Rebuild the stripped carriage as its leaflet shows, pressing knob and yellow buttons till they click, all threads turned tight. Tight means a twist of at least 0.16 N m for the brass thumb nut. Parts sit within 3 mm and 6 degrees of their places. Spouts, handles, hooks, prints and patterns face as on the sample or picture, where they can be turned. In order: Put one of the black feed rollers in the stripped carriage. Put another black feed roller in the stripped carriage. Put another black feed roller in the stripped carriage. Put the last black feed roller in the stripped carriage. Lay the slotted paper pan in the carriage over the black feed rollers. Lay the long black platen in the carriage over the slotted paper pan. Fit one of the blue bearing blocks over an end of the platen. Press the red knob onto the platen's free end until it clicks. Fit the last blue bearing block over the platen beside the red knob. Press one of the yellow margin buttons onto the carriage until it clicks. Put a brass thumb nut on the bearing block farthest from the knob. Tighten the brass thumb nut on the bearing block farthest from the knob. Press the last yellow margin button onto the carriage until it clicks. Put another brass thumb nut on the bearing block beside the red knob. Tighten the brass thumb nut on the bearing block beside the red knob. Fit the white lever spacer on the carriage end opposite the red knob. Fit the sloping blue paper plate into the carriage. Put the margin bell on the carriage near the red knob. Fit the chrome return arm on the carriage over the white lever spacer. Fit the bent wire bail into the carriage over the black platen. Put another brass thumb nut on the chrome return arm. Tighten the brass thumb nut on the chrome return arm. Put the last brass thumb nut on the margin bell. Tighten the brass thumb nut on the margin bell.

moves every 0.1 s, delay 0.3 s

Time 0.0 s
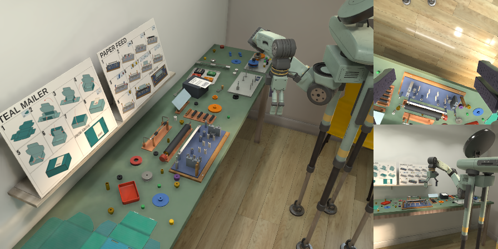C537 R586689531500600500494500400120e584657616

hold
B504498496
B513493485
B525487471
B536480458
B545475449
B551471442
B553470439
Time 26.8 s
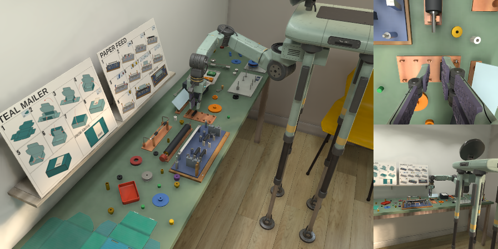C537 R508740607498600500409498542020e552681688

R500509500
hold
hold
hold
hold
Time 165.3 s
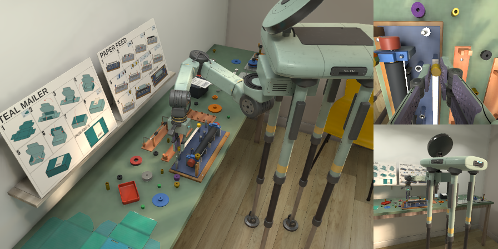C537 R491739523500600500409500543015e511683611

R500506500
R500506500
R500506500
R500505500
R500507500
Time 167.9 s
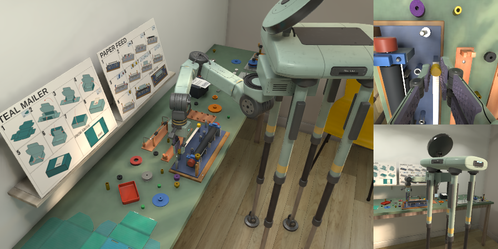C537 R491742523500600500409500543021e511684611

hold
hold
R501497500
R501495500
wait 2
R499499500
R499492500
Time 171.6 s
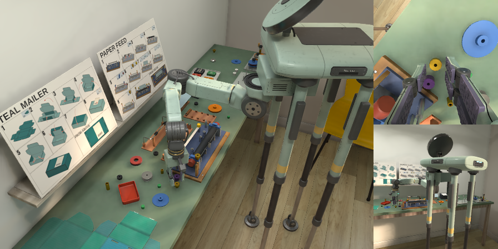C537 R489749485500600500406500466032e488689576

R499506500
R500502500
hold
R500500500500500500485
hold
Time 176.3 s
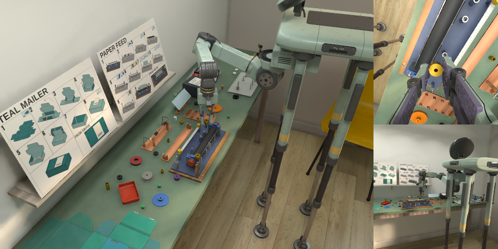C537 R522724560500600500400500500022e524673650

B494485484
B497492491
hold
hold
hold
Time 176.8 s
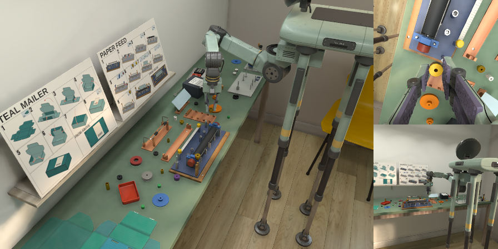C537 R528723578500600500400500507022e536673667

hold
hold
hold
R500498499500495500500
R501498498500489500500
R502499497500482500500
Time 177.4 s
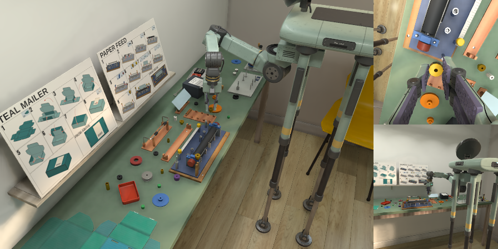C537 R527724578500600500400500507022e536673667

R503500496500475500500
R504501495500471500500
R504501495500468500500
R503501495500467500500
R503501495500467500500e499496496
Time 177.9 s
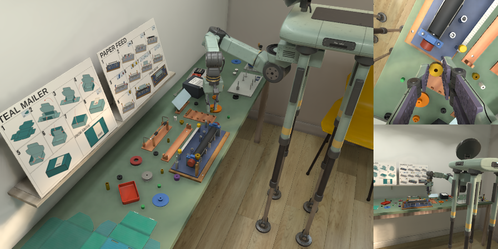C537 R528723576501600500403500475022e534676665

R503501495500467500500e500493497
R504500495500468500500
R504500495500467500500
R503501495500467500500e499496496
R503501495500467500500e500493497
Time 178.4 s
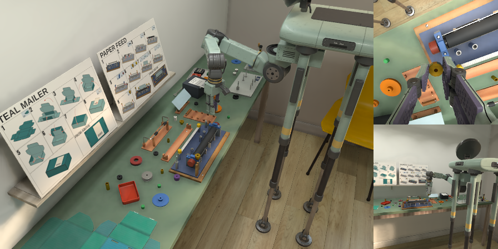C537 R530724574500600500435501424022e532677662

R504501495499467500500
R504501495499467500500
R503501495500467500500e497500495
R504502495500468500500e500492495
R504502495500468500500e498498495
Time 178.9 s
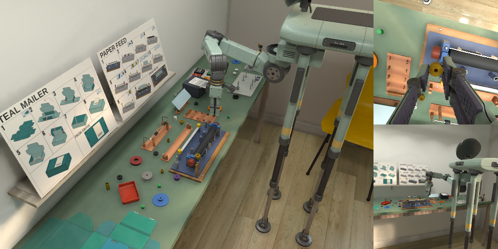C537 R532724571500600500491500400022e530679660

R503502495500467500500
R503502495500467500500
R504502495500467500500e497501495
R504503495500467500500e500493496
R503504495500468500500e498499496
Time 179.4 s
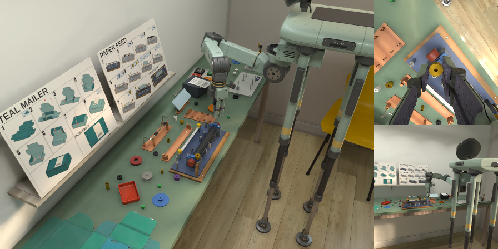C537 R534725568501600500551500414022e529680657

R503505495500469500500
R503506495500471500500
R503507496499477500500
R502509498499485500500
R501510499500492500500
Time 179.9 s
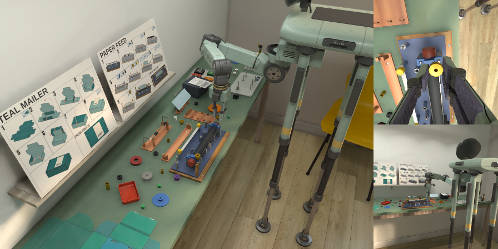C537 R536727566501600500591500458022e527681654

R500506499
R500502500500499500500
hold
hold
hold
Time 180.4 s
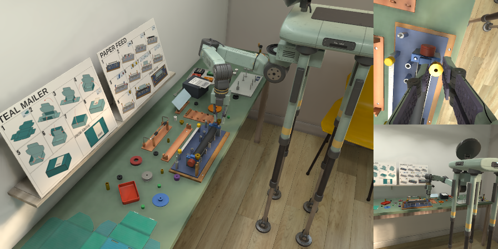C537 R537731565501600500597500477022e527685653

R500500500
R500501500500500501500
R500503500
R500505500
R500506500
R500506500
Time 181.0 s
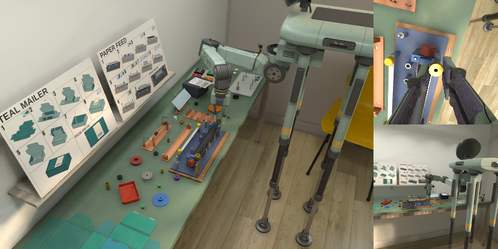C537 R537732565500600500597500477022e527685653

R500506500
hold
R500500500
R500499500
hold
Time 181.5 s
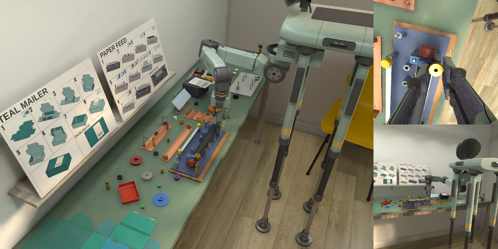C537 R537735564500600500597500477022e526686653

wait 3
R500498500500513500500
R500498500500528500500
R500498500500540500500
R500498500500548500500
R500498500500552500500
R500498500500553500500
R500498500499553500500
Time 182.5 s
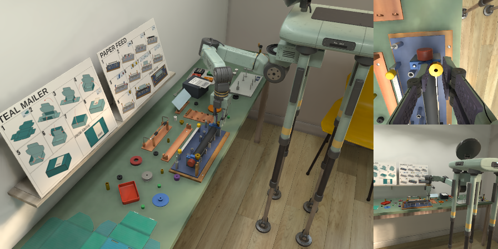C537 R537735565500600500577500436022e527681654

R500498500499553500500
R500498499500553500500
R500498499500552500500
R500498499499552500500
R500498499499553500500e503491501
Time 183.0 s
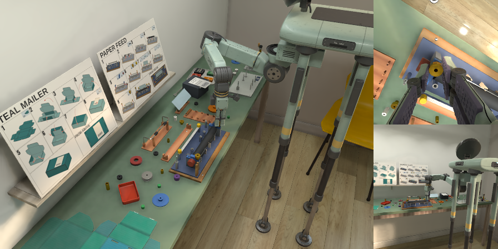C537 R537735565500600501489500401022e530673654

R500498499499553500500e501498501
R500498499499554500500e501498500
R499498499499554500500e499503500
R499498499500553501500
R499498499500554501500e500500500
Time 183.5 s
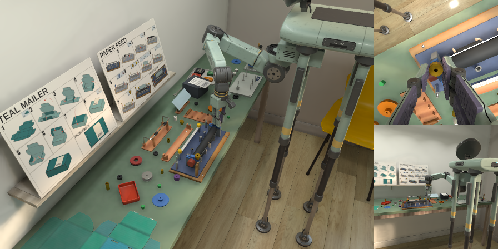C537 R537735565500600500411501454022e531668655

R499498499499554501500e499503501
R499498499499552501500e500499501
R499498499500553501500e499502500
R499498499500552500500
R499498499500553500500e500499501
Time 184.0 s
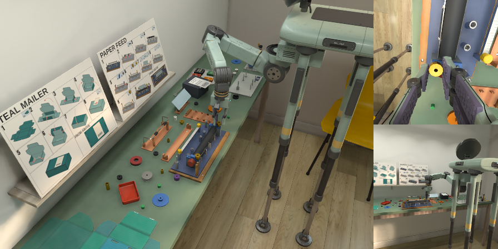C537 R537735565500600500413500550022e531668655

R499498500500553501500e500500501
R499498500500553501500e500499501
R499498500500553501500e499503500
R499498500500553501500
R499498500500552500500e503491500
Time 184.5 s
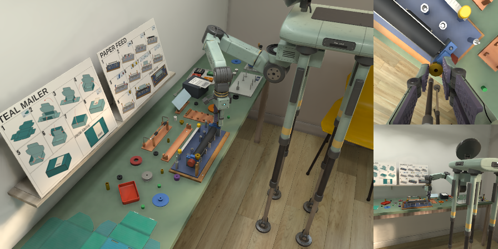C537 R537735565501600500494500600022e531668655

R499498500500551500500e500500500
R499497500500544500500e500501500
R499497500500534500500
R499497500500519500500
R499497500500507500500
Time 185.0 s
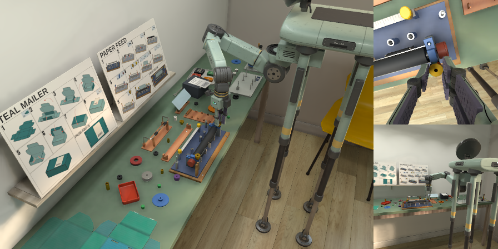C537 R537735564500600500579500562022e532668655

hold
hold
R500500500500500500500
hold
hold
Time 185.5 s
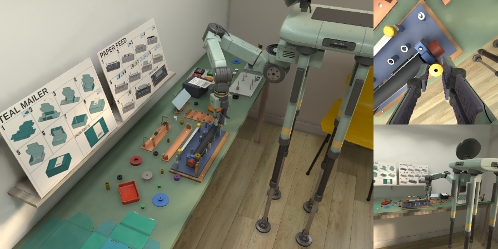C537 R537735564500600500592500540022e532666655

hold
R500498500500486500510
R499498500500472501507
R499499500500461501500
R500501501501453500500e493518500
R501501500501449500500
R501500500500447500500
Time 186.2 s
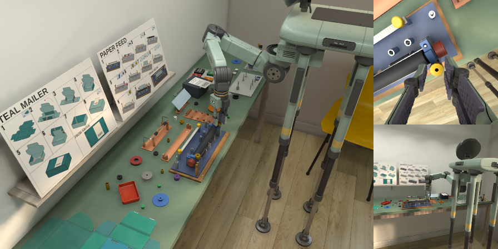C537 R536734565500600500571500570032e531669655

R500500500500448500500
R500500500500448500500e495518499
R500500500500448500500
R500500500500448500500
R500500500500449500500
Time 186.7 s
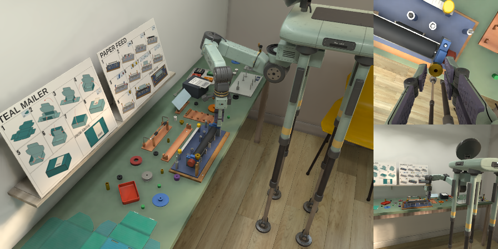C537 R537734565500600500482500598029e528678654

R500500500500447500500e496516497
R500500500500448501500
R500500500500448501500
R500500500501449500500e501494501
R500500500501449500500
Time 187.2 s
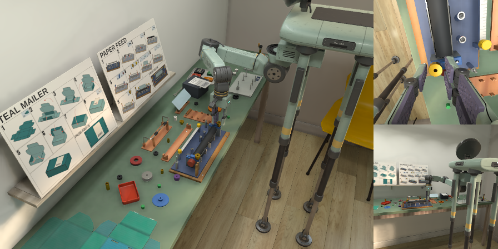C537 R536735565500600500408500540029e526686654

R500500500500448500500
R500500500500448500500e499502500
R500500500500448500500e501494501
R500500500500449500500
R500500500500449500500
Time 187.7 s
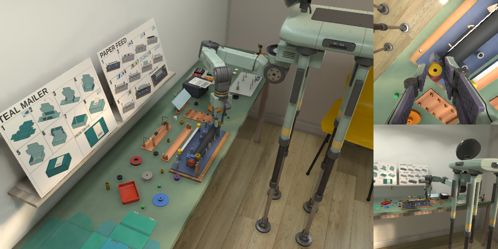C537 R536735565500600500415500447029e526687653

R500500500500449500500e501495500
R500500500500449500500
R500500500500449500500
R500500500500456500500
R500500500500468500488e500496500
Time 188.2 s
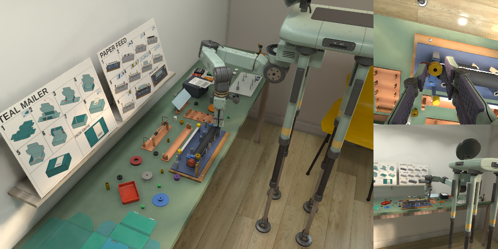C537 R537734565500600500495500400029e526686654

R500500500500494500500
R500500500500520500500
R500500500500538500500
R500500499500548500500
R500500499500551500500
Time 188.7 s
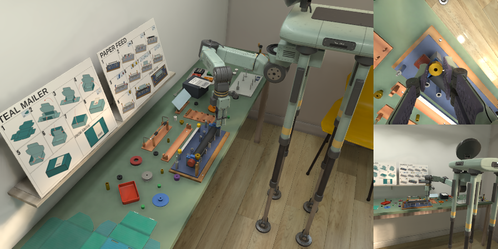C537 R536735565500600500526500404023e527685654

R500500499500553500492
R500500499500552500500
R500500499500552500500
R500500499500551500500
R500500499500552500500
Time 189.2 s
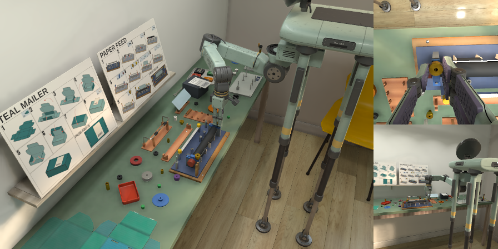C537 R537735565500600500438500422022e529677655

R499500499500553500500
R499500498500552500500
R499500499500552500500e501497499
R499500499499552500500e500501500
R499500499499552500500e499503500
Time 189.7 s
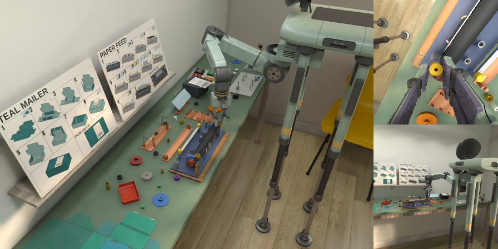C537 R537735565500600501400500507022e531668655

R499500499500553500500e499503500
R498500499500552500500
R498500499500553501500e499502500
R498500499500553501500
R498500500500552501500e499502500
